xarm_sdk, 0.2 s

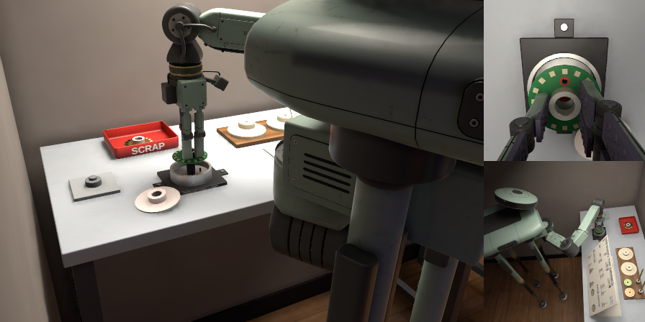R 613 -118 80, 0 0 -100, -92 39 0, 28. Base. Camera -19 444 446, 59 -68 -43, -75 -66 1
arm.set_servo_cartesian([613.2, -117.9, 79.9, 179.9, 0.0, -112.9])
arm.set_gripper_position(198)
base.move(0.0, 0.0, 0.0)

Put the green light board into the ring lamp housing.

arm.set_servo_cartesian([613.2, -117.9, 69.9, 179.9, 0.0, -113.4])
arm.set_gripper_position(0)
base.move(-0.2, -0.1, 0.0)
